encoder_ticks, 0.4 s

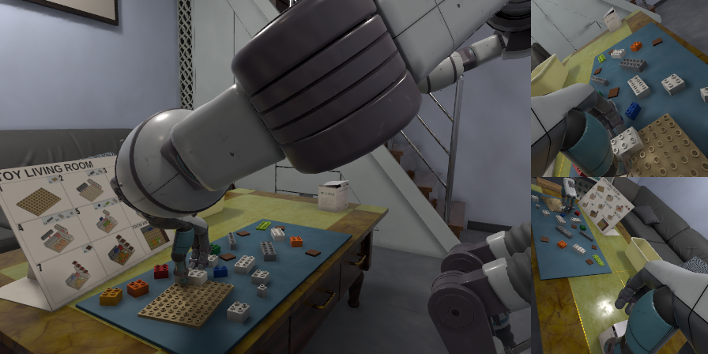R joints 80 97 -68 119 105 -34 -36, 543 -458 276, 0 0 -100, 70 71 0, 50, tips 22 23 153, 30 93 155, 6 93 154. L joints 58 58 -44 88 97 -54 -70, 641 360 39, 2 -2 -100, -27 96 -2, 30, tips 22 -33 153, 33 -83 154, 9 -83 154. Torso joints 289. Camera 105 865 369, 55 -82 -16, -83 -56 1
2962,3148,1275,3397,3248,1659,1638,50,22,23,153,30,93,155,6,93,154,2708,2707,1548,3054,3153,1433,1246,30,22,-33,153,33,-83,154,9,-83,154,289

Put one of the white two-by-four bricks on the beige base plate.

2963,3148,1276,3397,3248,1658,1639,50,22,23,153,30,93,155,6,93,154,2717,2732,1538,3087,3157,1439,1284,25,22,-39,152,33,-82,154,9,-80,153,288
